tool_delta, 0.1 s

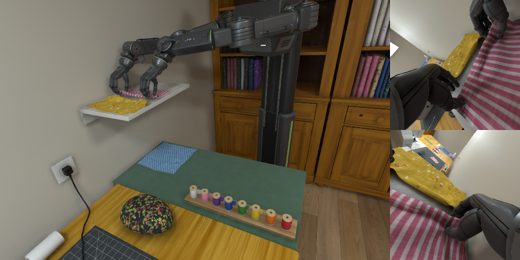R -357 250 944, -4 100 -5, -65 -7 -75, 23, tips 13 21 104, 17 57 105, 4 57 105, -11 57 102, -23 58 92. L -212 249 864, -5 100 -4, 79 7 60, 24, tips 12 -21 105, 18 -57 105, 3 -57 105, -10 -57 102, -23 -58 91. Base. Camera 673, -4 45 89, 100 9 0

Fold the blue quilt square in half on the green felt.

R502508497500500500499t500500500i500499500m500500501r500500500l500500500 L497492497500500500499t501499500i500500500m500500500r500500500l500500500 B500500500
